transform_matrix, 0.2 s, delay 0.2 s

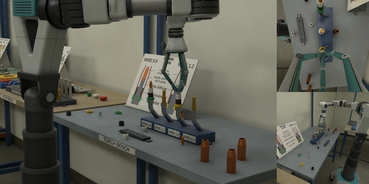R 488 -238 195, 5 -4 -100, 74 -67 6, 5, tips 0 -7 199, 8 5 199, -9 5 199. Base. Camera -884 -1366 482, 70 69 -17, 70 -71 1
matrix: 0.672 0.739 0.045 0.488 0.740 -0.671 -0.043 -0.238 -0.002 0.063 -0.998 0.195; gripper: 0.005; thumb: 0.000 -0.007 0.199; index: 0.008 0.005 0.199; middle: -0.009 0.005 0.199
base: 0.000 0.000 0.000

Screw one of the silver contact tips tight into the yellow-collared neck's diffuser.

matrix: 0.972 -0.236 -0.019 0.490 -0.236 -0.970 -0.061 -0.237 -0.004 0.064 -0.998 0.194; gripper: 0.008; thumb: 0.000 0.007 0.193; index: -0.011 -0.006 0.190; middle: 0.010 -0.006 0.190
